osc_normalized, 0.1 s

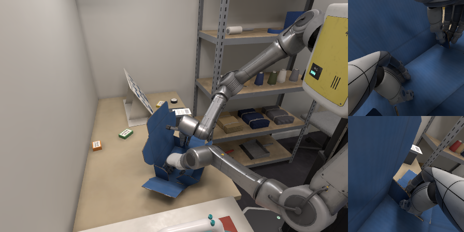R 570 -199 45, 13 -5 -99, -15 -99 3, 0, tips 17 42 134, 24 59 135, 7 54 134, -11 50 130. L 586 -26 21, -1 -21 -98, -88 47 -9, 27, tips 15 -29 134, 25 -72 136, 7 -73 136, -11 -72 131. Base. Camera 543 615 700, 8 -86 -51, -100 -8 0

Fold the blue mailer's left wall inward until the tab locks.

[0.013, -0.005, 0.001, 0.000, 0.002, 0.010, 1.00, 0.000, 0.000, 0.000, 0.000, 0.000, 0.000, 0.000, 0.000, 0.000, 0.000, 0.000, 0.000, 0.005, -0.002, 0.001, 0.000, 0.000, 0.000, 0.33, 0.000, 0.000, 0.000, 0.000, 0.000, 0.000, 0.000, 0.000, 0.000, 0.000, 0.000, 0.000, 0.000, 0.000, 0.000]
